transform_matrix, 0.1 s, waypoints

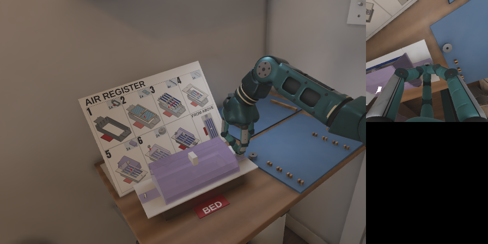R 358 95 82, 0 5 -100, -73 -68 -3, 0, tips 0 -7 151, 6 3 151, -5 3 151. Base. Camera -157 422 525, 83 -27 -49, -37 -92 -12
matrix: 0.679 -0.734 -0.002 0.358 -0.733 -0.678 0.048 0.095 -0.037 -0.032 -0.999 0.082; gripper: 0.000; thumb: 0.000 -0.007 0.151; index: 0.006 0.003 0.151; middle: -0.005 0.003 0.151
base: 0.000 0.000 0.000

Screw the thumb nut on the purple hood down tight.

matrix: 0.468 -0.883 -0.005 0.355 -0.883 -0.468 0.045 0.095 -0.042 -0.017 -0.999 0.075; thumb: 0.000 -0.006 0.153; index: 0.005 0.003 0.153; middle: -0.004 0.002 0.153
